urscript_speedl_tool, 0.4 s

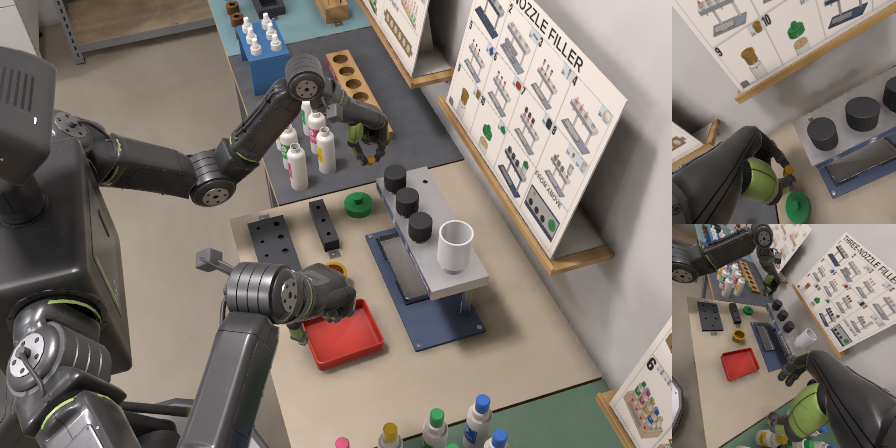R -72 834 577, -1 100 0, 56 1 83, 45, tips 15 17 124, 24 77 125, 7 77 125, -10 40 65, -21 39 59. L 17 958 1045, 5 99 -15, -94 -1 -34, 2, tips 15 -35 124, 16 -60 125, 7 -45 63, -10 -42 56, -22 -42 51. Base. Camera 1151, -4 74 67, 100 5 0

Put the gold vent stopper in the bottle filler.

speedl(in_tool([0.000, 0.000, 0.000, 0.00, 0.00, 0.00]), a=5) # right
rq_move(135) # right
set_thumb([0.000, 0.000, 0.000]) # right
set_index([0.000, 0.000, 0.000]) # right
set_middle([0.000, 0.000, 0.000]) # right
set_ring([0.000, 0.000, 0.000]) # right
set_little([0.000, 0.000, 0.000]) # right
speedl(in_tool([0.100, -0.151, -0.029, -0.04, 0.94, 0.08]), a=5) # left
rq_move(255) # left
set_thumb([0.000, 0.000, 0.000]) # left
set_index([0.000, 0.000, 0.000]) # left
set_middle([0.000, 0.000, 0.000]) # left
set_ring([0.000, 0.000, 0.000]) # left
set_little([0.000, 0.000, 0.000]) # left
set_base([0.000, 0.000, 0.000])
